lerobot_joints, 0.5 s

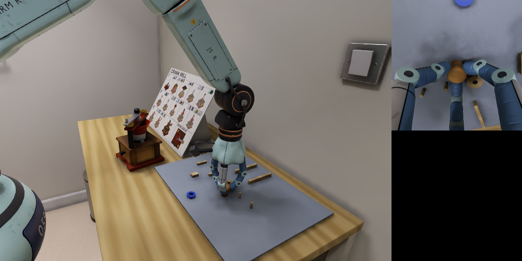R joints 6 47 92 1 37 -50, 539 -58 38, -1 0 -100, 73 68 0, 20, tips 0 -18 146, 15 9 146, -17 9 146. Torso joints 317. Base. Camera 210 -494 428, 43 81 -39, 89 -46 3
{"j1.pos": 6.1, "j2.pos": 47.4, "j3.pos": 92.0, "j4.pos": 1.1, "j5.pos": 36.6, "j6.pos": -49.9, "grip.pos": 14, "thumb_x.pos": 0.0, "thumb_y.pos": -17.8, "thumb_z.pos": 146.1, "index_x.pos": 15.1, "index_y.pos": 9.1, "index_z.pos": 146.3, "middle_x.pos": -16.6, "middle_y.pos": 9.4, "middle_z.pos": 145.7, "t1.pos": 316.6, "forward.pos": 0.0, "left.pos": 0.0, "turn_left.pos": 0.0}

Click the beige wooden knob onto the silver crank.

{"j1.pos": 3.2, "j2.pos": 38.1, "j3.pos": 99.4, "j4.pos": 0.8, "j5.pos": 38.4, "j6.pos": -46.8, "grip.pos": 4, "thumb_x.pos": 0.0, "thumb_y.pos": -6.7, "thumb_z.pos": 141.1, "index_x.pos": 0.9, "index_y.pos": 0.2, "index_z.pos": 138.3, "middle_x.pos": -2.8, "middle_y.pos": 2.2, "middle_z.pos": 138.7, "t1.pos": 316.6, "forward.pos": -0.1, "left.pos": 0.0, "turn_left.pos": 0.0}
